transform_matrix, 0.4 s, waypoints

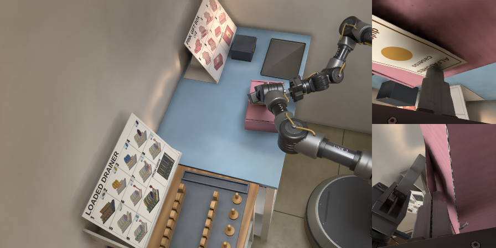R 545 -186 933, 85 51 -14, -15 -2 -99, 0. L 640 -172 934, 35 -49 -80, 81 59 0, 0. Base. Camera 440 916 2382, 27 -49 -83, -94 -30 -13
right matrix: 0.509 -0.151 0.848 0.545 -0.859 -0.019 0.512 -0.186 -0.061 -0.988 -0.139 0.933; gripper: 0.000
left matrix: -0.472 0.809 0.351 0.640 0.646 0.588 -0.487 -0.172 -0.600 -0.003 -0.800 0.934; gripper: 0.000
base: 0.000 0.000 0.000

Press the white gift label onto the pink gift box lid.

right matrix: 0.504 -0.162 0.848 0.543 -0.861 -0.019 0.508 -0.186 -0.066 -0.987 -0.149 0.937; gripper: 0.016
left matrix: -0.462 0.814 0.352 0.640 0.650 0.580 -0.491 -0.172 -0.604 0.002 -0.797 0.926
base: 0.000 0.000 -0.001
